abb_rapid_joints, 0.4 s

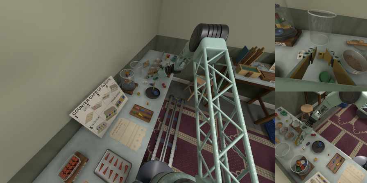R joints -15 65 81 -98 -53 41, 916 512 57, 3 83 -56, 100 -4 0, 43. Torso joints 154. Base. Camera 50 244 781, 59 28 -76, 43 -90 0
MoveAbsJ [-14.8,65.2,81.3,-97.7,-53.0,41.5], vmax, fine, tool0;
g_MoveTo 43.2;
Set_torso [154.4];
Set_base [0.0,0.0,0.0];

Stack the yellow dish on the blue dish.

MoveAbsJ [-15.2,66.4,80.8,-96.7,-52.7,40.5], vmax, fine, tool0;
Set_base [0.1,0.0,0.0];
